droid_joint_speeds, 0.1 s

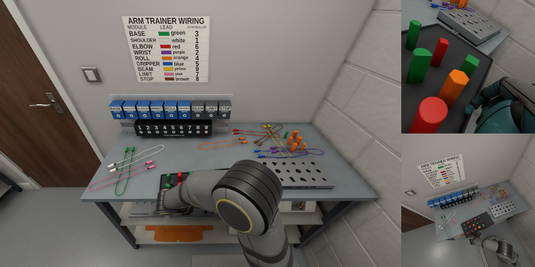R joints -38 22 14 124 134 -64 -6, 341 158 21, 27 3 -96, 9 -100 0, 27, tips 13 12 105, 13 67 105, 5 37 62. Torso joints 534. Base. Camera 26 159 667, 77 -1 -63, -1 -100 0

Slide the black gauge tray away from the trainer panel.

[0.00, -0.61, 0.07, 0.29, -0.17, 0.19, -0.08, 0.78, 0.011, 0.005, 0.001, 0.000, 0.000, 0.000, 0.000, 0.000, 0.000, 0.000, 0.000, 0.000, 0.00]
